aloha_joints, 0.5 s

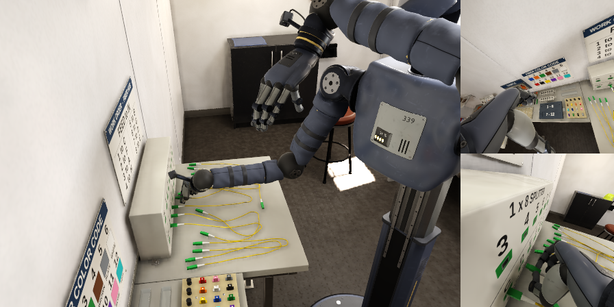R joints 16 15 18 74 -35 -77 109, 496 -572 942, 36 -23 -90, -47 -88 5, 0, tips 19 35 106, 19 55 108, 6 45 63, -10 43 56, -22 42 51. L joints 129 5 -83 93 92 -97 88, 433 -85 1471, 0 0 -100, -100 0 0, 96, tips 15 12 123, 21 -106 124, 4 -106 125, -13 -107 122, -28 -104 102. Torso joints 911. Base. Camera 863 419 1787, -44 -73 -53, -84 54 -5
[2.243, 0.096, -1.455, 1.632, 1.606, -1.687, 1.540, 1.00, 0.015, 0.012, 0.123, 0.021, -0.106, 0.124, 0.004, -0.106, 0.125, -0.013, -0.107, 0.122, -0.028, -0.104, 0.102, 0.273, 0.254, 0.314, 1.283, -0.610, -1.345, 1.900, 0.00, 0.019, 0.035, 0.106, 0.019, 0.055, 0.108, 0.006, 0.045, 0.063, -0.010, 0.043, 0.056, -0.022, 0.042, 0.051, 0.911, 0.000, 0.000, 0.000]

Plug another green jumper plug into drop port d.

[2.244, 0.096, -1.455, 1.632, 1.606, -1.688, 1.540, 1.00, 0.015, 0.012, 0.123, 0.021, -0.106, 0.124, 0.004, -0.106, 0.125, -0.013, -0.107, 0.122, -0.028, -0.104, 0.102, 0.302, 0.249, 0.317, 1.245, -0.637, -1.364, 1.938, 0.00, 0.022, 0.054, 0.094, 0.023, 0.037, 0.094, 0.006, 0.045, 0.062, -0.011, 0.043, 0.056, -0.021, 0.042, 0.051, 0.911, 0.000, 0.000, 0.000]
